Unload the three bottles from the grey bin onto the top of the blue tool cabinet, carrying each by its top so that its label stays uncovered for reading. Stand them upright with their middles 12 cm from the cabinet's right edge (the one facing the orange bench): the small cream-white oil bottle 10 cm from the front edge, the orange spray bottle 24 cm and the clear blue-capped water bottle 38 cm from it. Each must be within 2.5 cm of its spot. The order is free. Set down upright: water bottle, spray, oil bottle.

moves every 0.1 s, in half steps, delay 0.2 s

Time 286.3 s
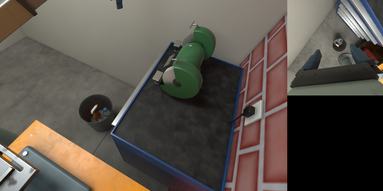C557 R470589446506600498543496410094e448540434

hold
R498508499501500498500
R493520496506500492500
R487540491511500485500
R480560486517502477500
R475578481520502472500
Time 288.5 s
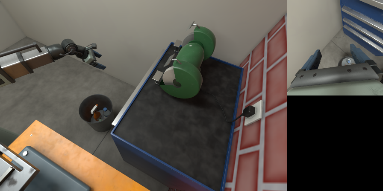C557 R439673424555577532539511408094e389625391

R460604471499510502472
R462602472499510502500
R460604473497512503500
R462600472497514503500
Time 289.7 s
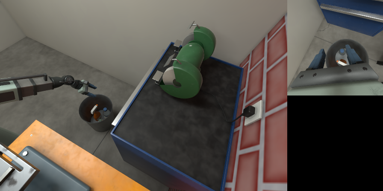C557 R415740407562578508507505400066e364681387

R492608483496516499500
R503606487496512499500
R510600489496508499500
R513582493498506500500
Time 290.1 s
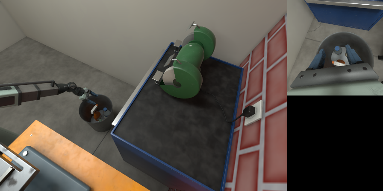C557 R412764403564577497493501400066e361702390

R513560495
R510532498
hold
hold
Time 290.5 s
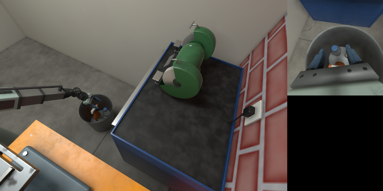C557 R415779401564576494490500401066e364719392

R500502502500500500492
R505512505
R511526510
R519548512
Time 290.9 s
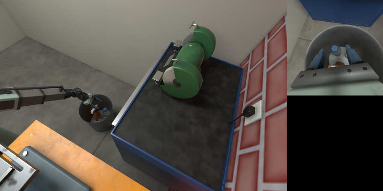C557 R416781402564576494490500401066e365720392

R525568510
R529582507
R528582503
R520570499
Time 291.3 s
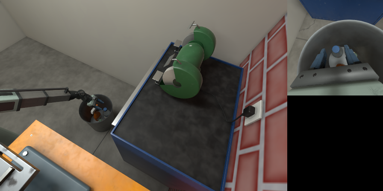C557 R420792404564576494490500401058e369730394

R516552498
R512538497
R508528500
R504514501
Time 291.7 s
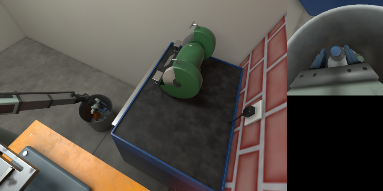C557 R424806404564576494490500401058e374744395

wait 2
R500500500500500500460
R500500500500500500460
R500500500500500500460
hold
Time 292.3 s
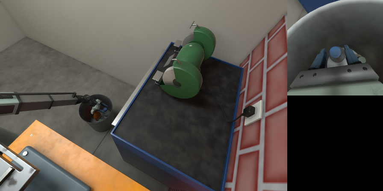C557 R425809404564576494490500401058e375747395

R500500500500500500460
R500500500500500500461
hold
hold
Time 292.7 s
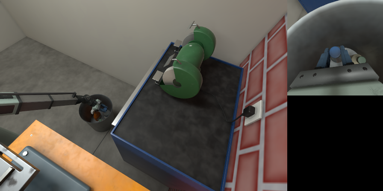C557 R425809404564576494490500401033e375747395

hold
hold
R500484500
R500466500
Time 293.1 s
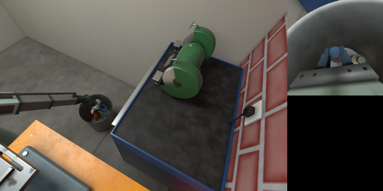C557 R425809404564576494490500401033e375747395

R500440500
R498418500
R498398500
R500390500
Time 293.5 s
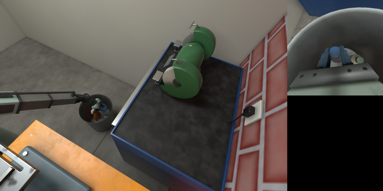C557 R425803404564577494490500401033e375741395

R500386498
R499386496
R501386496
R503386497
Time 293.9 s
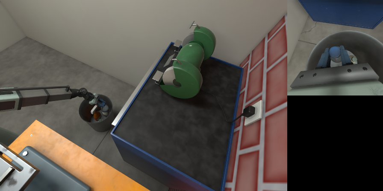C557 R425780404564577494490500401033e374721394

R503384495
R502384491
R503386489500502498500
R505386486
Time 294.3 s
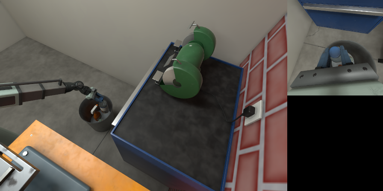C557 R426756403564577494490500401033e373699392

R508386484500502498500
R509390479500504498500
R511388477
R510392475500504500500
